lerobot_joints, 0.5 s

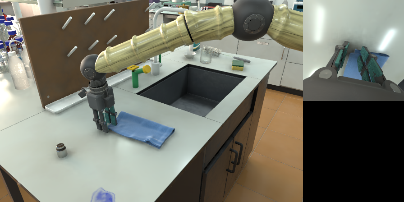R joints 111 13 -10 44 0 -69 26, 976 -497 826, -6 -8 -99, -66 -74 10, 36. Torso joints 520. Camera 898 276 1328, -11 -87 -48, -99 13 -2
{"j1.pos": 110.7, "j2.pos": 12.8, "j3.pos": -10.3, "j4.pos": 43.6, "j5.pos": -0.2, "j6.pos": -68.9, "j7.pos": 26.0, "grip.pos": 32, "t1.pos": 520.0}

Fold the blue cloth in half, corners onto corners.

{"j1.pos": 110.4, "j2.pos": 12.8, "j3.pos": -10.3, "j4.pos": 43.4, "j5.pos": -0.1, "j6.pos": -68.7, "j7.pos": 26.0, "grip.pos": 32, "t1.pos": 519.8}
